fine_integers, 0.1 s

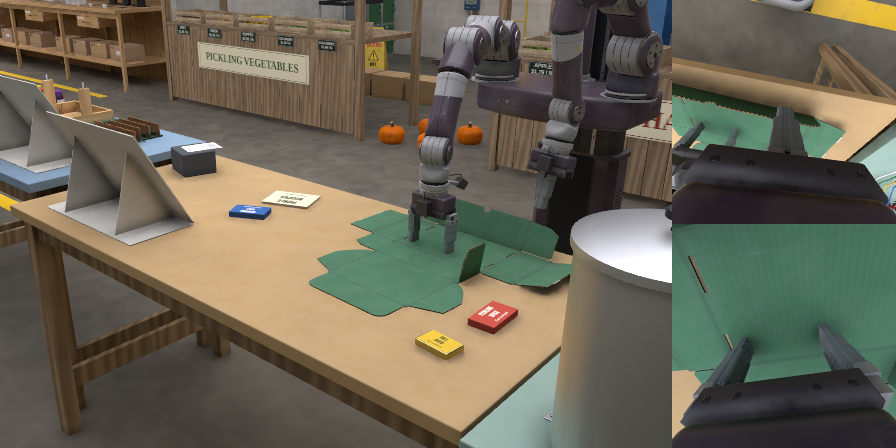R 528 -43 15, 1 0 -100, 0 100 0, 93. L 336 130 105, 24 -5 -97, 0 100 -5, 0. Base. Camera 1794 865 662, -67 -65 -36, -69 72 0
52831,-4300,1483,59,31364,7,9297,33570,13001,10466,-147,28973,-777,0,0,0,0

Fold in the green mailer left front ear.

52499,-4493,425,-111,31419,32,9358,33577,15046,9912,271,29177,-456,23,3,7,-2
